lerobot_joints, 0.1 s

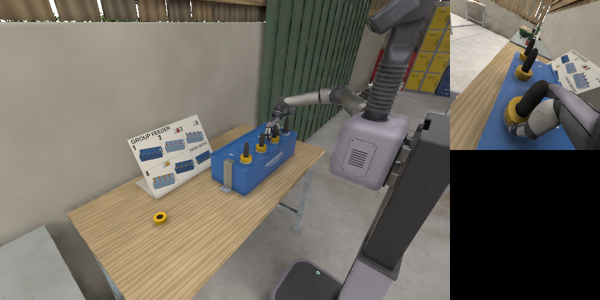R joints 101 55 58 74 148 71 116, 486 -212 170, -36 13 -93, 33 94 0, 45, tips 10 10 104, 20 67 105, 5 68 105, -9 36 47. Torso joints 805. Base. Camera -36 749 713, 59 -63 -50, -74 -68 0
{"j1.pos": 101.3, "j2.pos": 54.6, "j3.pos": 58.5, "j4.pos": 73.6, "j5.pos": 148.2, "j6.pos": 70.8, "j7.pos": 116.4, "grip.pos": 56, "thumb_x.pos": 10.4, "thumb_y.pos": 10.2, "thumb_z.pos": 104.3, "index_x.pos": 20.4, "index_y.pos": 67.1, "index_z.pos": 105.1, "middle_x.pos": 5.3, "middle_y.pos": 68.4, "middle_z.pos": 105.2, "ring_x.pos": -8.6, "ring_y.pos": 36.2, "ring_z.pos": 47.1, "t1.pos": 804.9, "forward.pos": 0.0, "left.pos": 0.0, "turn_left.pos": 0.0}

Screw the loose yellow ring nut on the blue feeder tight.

{"j1.pos": 101.6, "j2.pos": 55.2, "j3.pos": 58.3, "j4.pos": 73.9, "j5.pos": 148.3, "j6.pos": 69.8, "j7.pos": 117.7, "grip.pos": 37, "thumb_x.pos": 17.3, "thumb_y.pos": 33.3, "thumb_z.pos": 100.2, "index_x.pos": 18.4, "index_y.pos": 55.3, "index_z.pos": 103.2, "middle_x.pos": 4.6, "middle_y.pos": 55.3, "middle_z.pos": 101.7, "ring_x.pos": -8.6, "ring_y.pos": 36.2, "ring_z.pos": 47.0, "t1.pos": 804.9, "forward.pos": 0.1, "left.pos": 0.2, "turn_left.pos": 0.0}
